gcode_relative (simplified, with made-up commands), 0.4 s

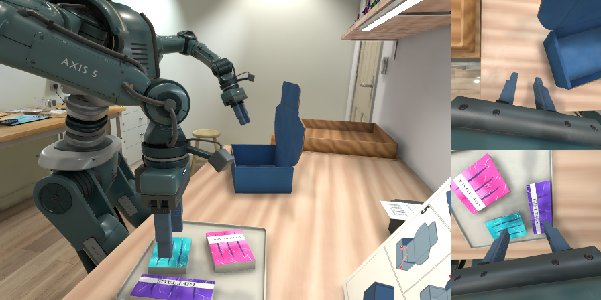R 262 -462 82, 2 -1 -100, -9 -100 1, 62. L 431 224 138, 42 -20 -89, -47 -88 -2, 30. Base. Camera 333 -884 345, 2 96 -28, 100 -2 2

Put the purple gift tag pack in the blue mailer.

T1 G91 G1 X4.2 Y-27.1 Z-20.0 A-0.1 B0.1 C-2.0 S62.4
